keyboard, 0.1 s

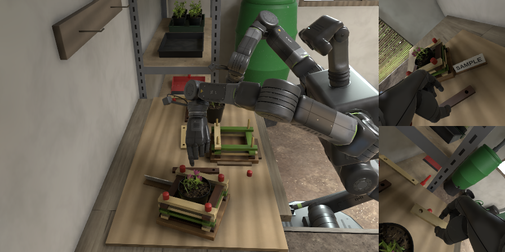R 169 626 1240, 0 100 -1, 3 1 100, 7, tips 15 33 124, 16 64 125, 7 44 64, -10 41 57, -22 41 52. L -1 637 812, 0 100 0, 5 0 100, 21, tips 15 -22 124, 15 -72 126, 6 -43 74, -10 -40 66, -22 -39 60. Base. Camera 709, -1 53 85, 100 2 0

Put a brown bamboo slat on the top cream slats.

R> r21 s5 q2 x7 ring 0 1 -1
